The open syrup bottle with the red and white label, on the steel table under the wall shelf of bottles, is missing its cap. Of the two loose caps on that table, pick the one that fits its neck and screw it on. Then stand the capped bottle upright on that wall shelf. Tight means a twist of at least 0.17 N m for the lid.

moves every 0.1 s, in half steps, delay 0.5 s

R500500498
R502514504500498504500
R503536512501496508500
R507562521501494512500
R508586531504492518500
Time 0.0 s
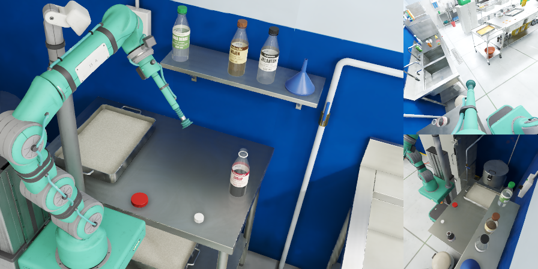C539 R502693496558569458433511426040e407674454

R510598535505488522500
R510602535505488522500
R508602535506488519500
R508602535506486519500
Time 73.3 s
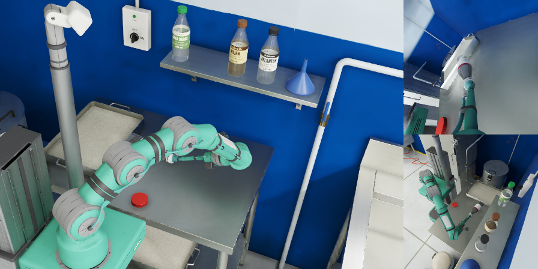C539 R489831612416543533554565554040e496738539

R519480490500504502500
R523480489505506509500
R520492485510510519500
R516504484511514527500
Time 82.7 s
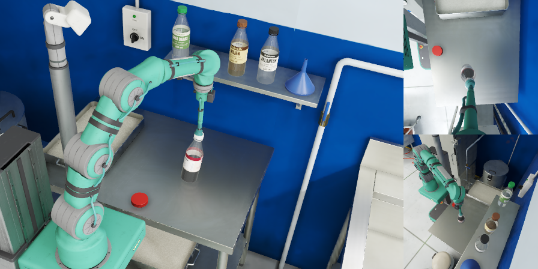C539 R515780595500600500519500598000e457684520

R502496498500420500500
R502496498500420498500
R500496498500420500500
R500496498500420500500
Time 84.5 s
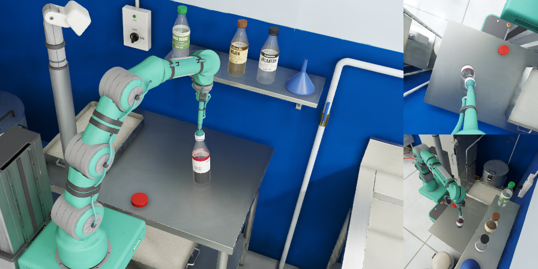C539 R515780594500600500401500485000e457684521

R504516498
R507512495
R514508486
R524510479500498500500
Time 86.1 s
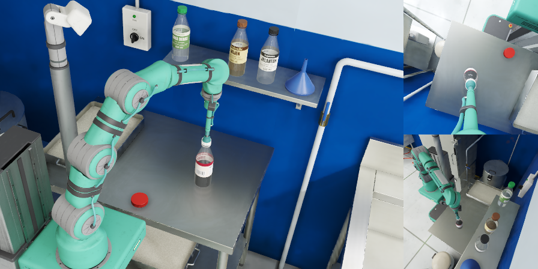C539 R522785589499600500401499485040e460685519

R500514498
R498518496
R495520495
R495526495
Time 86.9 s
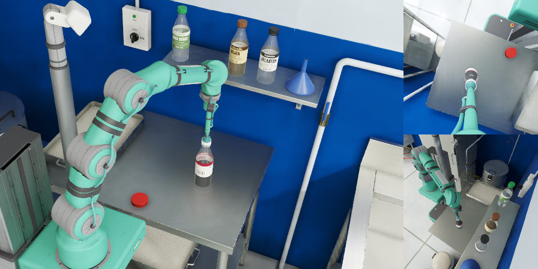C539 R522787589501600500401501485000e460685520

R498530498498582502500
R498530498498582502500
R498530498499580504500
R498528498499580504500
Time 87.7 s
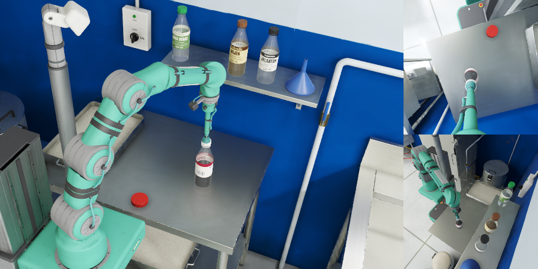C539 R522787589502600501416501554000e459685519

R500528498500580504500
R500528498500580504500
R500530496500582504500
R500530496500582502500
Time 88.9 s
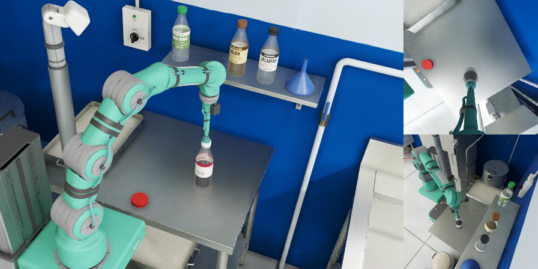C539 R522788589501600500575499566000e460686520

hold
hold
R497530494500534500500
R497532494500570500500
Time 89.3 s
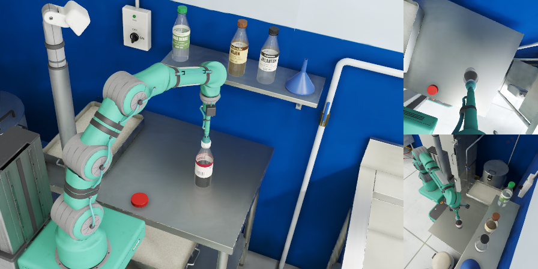C539 R522788589501600500599499511000e460686520

R497532494500580502500
R497532494500582502500
R498532496500582500500
R498534496498560500500
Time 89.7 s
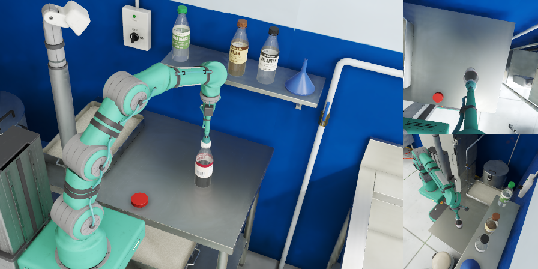C539 R522788589501600500600499496000e460686520

R498534496498528500500
hold
hold
R498522496498502500530
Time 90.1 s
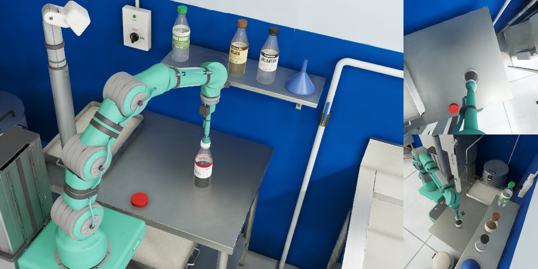C539 R522788589501600501582500443000e460687519

R498512496
R498498496
R498486496
R498474496
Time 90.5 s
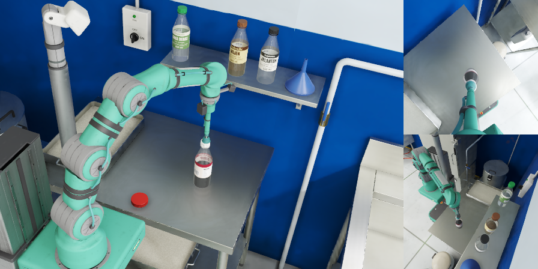C539 R522788589501600501565500424000e460687519

R498470496
R498480498
R498490498
Re504490503
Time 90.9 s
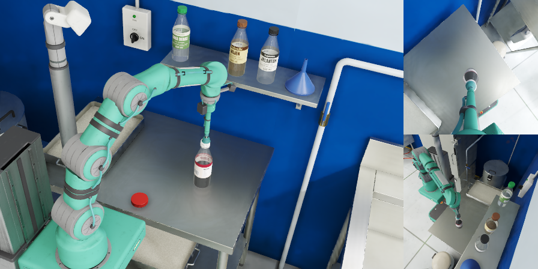C539 R522787589500600500564500423040e459687519

hold
hold
R499480494510494499500
R501460490520490498500
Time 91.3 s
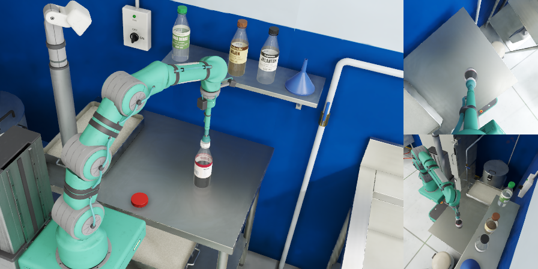C539 R522782589501600500564499423040e458685518

R500460480526488495500
R497474474528484495500
R496486468528482495500
R496498464529482492500
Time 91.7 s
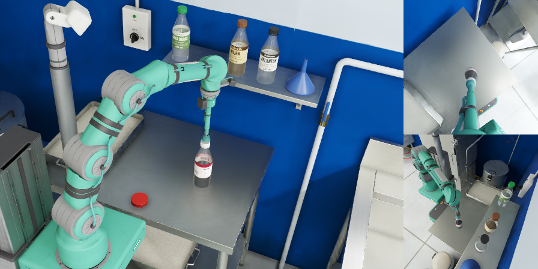C539 R521782589501600500564499423040e458685518

R495502462529484492500
R493502461529484490500
R493506463529484488500
R494508465529486488500e465494464
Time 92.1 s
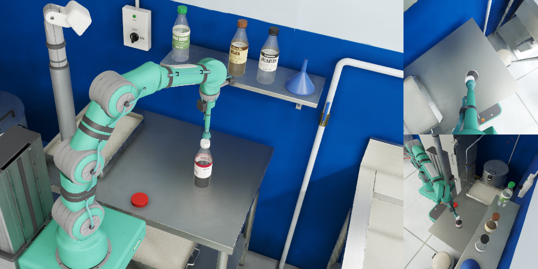C539 R521775585503598518571510431040e451679506

R496512470529486488500e477498475
R497518478529484486500e488506481
R496526486529486486500
R499528492529488486500
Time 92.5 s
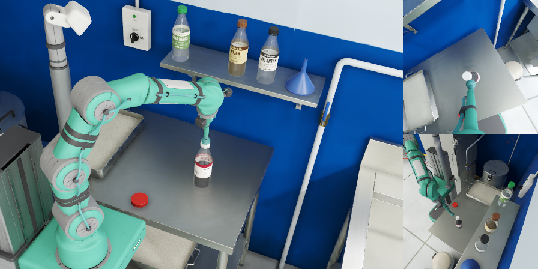C539 R521775577505591540581520444040e442675493

R500534496528488484500
R500540498528488482500
R500540500528488482500
R500538500528490482500
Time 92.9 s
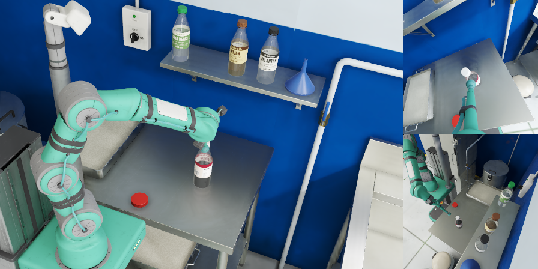C539 R520779571507579560588523459040e437675487

R500530500522492483500
R500520498517496488500
R500510498509498493500
hold
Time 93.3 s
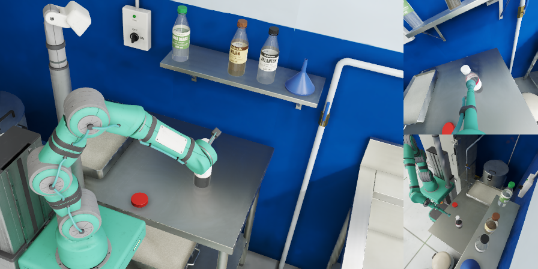C539 R520787570509563577594521472040e440680486

hold
hold
hold
hold
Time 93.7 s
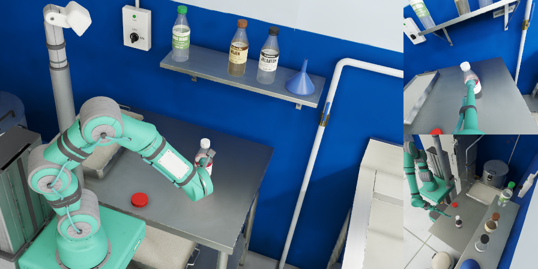C539 R520794570510548587597514481040e448686487

R498498498
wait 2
R500512520500500500460
R501526542
R502528548
R503522542
R504516532
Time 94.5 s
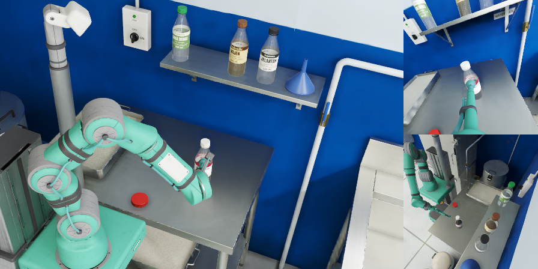C539 R520794570511547588597513481040e449687487

R503512522
hold
hold
hold
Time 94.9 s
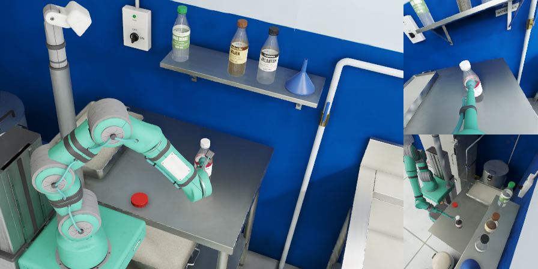C539 R520799577510547588597513481000e453689490

R500496502
hold
hold
R500496504
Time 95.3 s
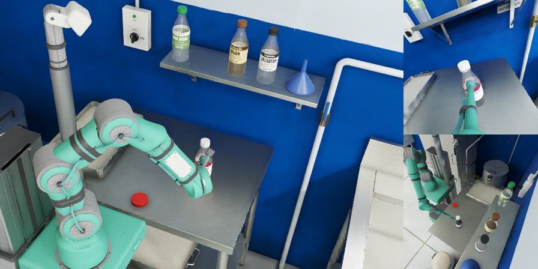C539 R521802583510547588597513481000e456691493

R501494506
hold
hold
hold
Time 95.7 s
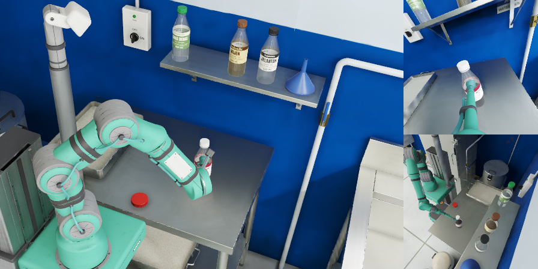C539 R520802582510547588597513481000e456691493

R500478504
R499456508
R493434523
R490422535
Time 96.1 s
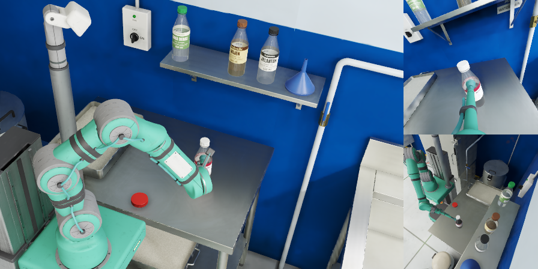C539 R521801583510547588597513481000e456691493

R492426535
R494446529
R496470517
hold
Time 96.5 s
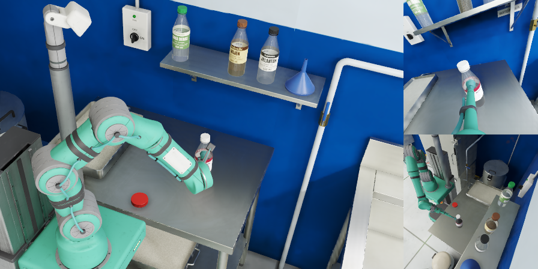C539 R520795584511547588597513481000e453689492

hold
R500498502
hold
hold
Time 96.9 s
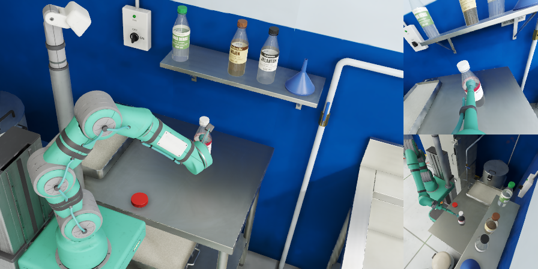C539 R519781591510547588597513481000e445684491

R498500502
R498502502
hold
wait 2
R497476508500502500500
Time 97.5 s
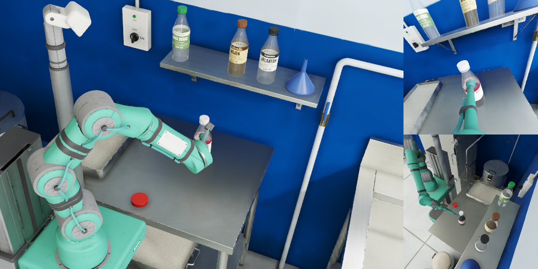C539 R519781591510547588597513481000e445684491

R494450519
R491424527500504498500
R490408531502506500500
R488398536504506500500
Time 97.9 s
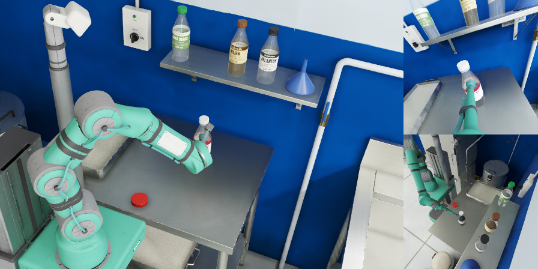C539 R519782591510547588597513481000e445684491

R488400536502504500500
R488400536502506500500
R490398535502506500500
R488398536502506500500
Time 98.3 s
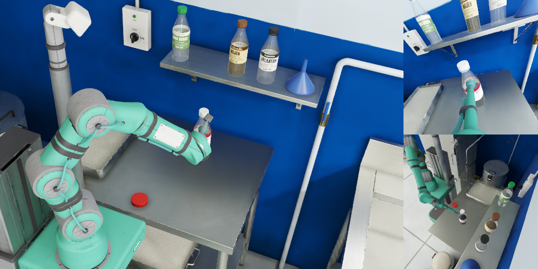C539 R518772594512547587597513479000e440681489

R491400537502506500500
R489400538504506500500
R491400537504504500500
R493404545502506500500
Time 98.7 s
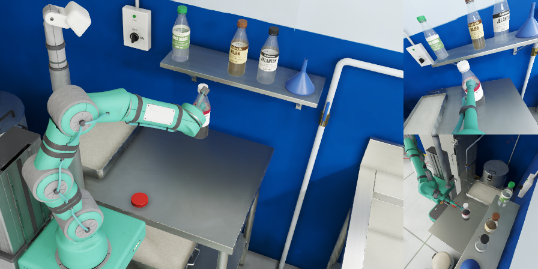C539 R515750601516546587596514475000e430676485

R495410555502506500500
R500420568502506500500
R508434578502508500500
R513452587502508500500
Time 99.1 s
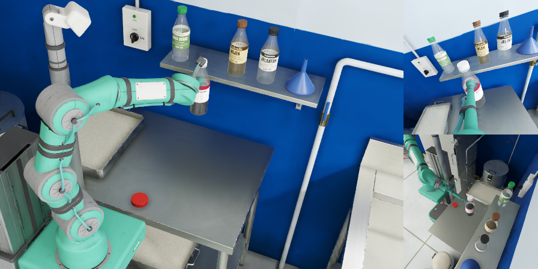C539 R512728609520545587595514471000e426673482

R517468593504506500500
R522486594502506500500
R526498594502506498500
R526504594502506498500
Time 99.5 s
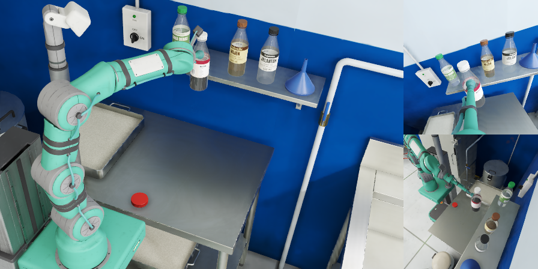C539 R511708621524545586593514467000e429671484

R527508587502506500500
R521508572
R515504553502502500500
R507500525
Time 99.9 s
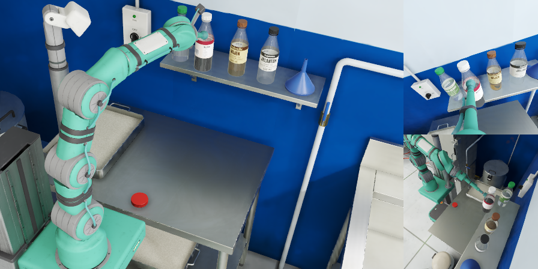C539 R515701641528545585591515462000e438672498

R503500508
hold
hold
hold
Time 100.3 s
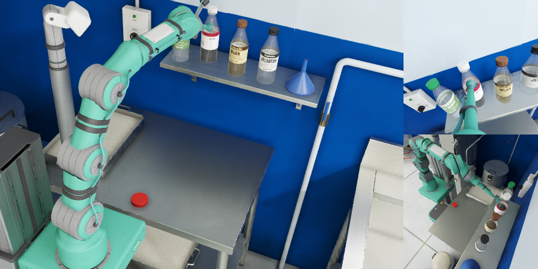C539 R520703659531545584590515458000e446677514

hold
R502500502
hold
hold
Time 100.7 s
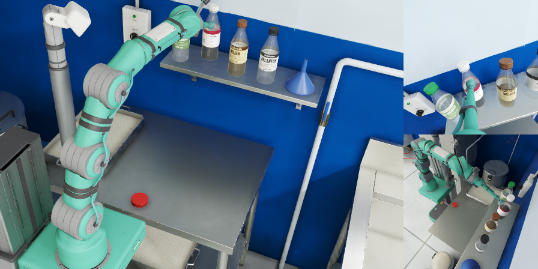C539 R521703663532544584590515458000e447679517

hold
R500512500500500498500
R498524498502500498500
R498524500
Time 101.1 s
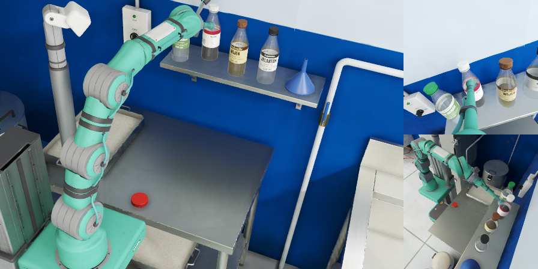C539 R521703663532544584590515458000e447679517

R500516500
R500512502
R500506502500500498530
hold
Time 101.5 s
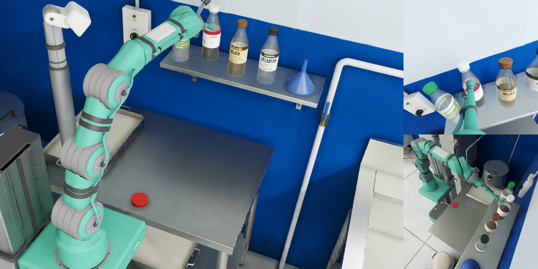C539 R521705662532544584590514458000e447679517

R500500502500500500500
hold
hold
hold
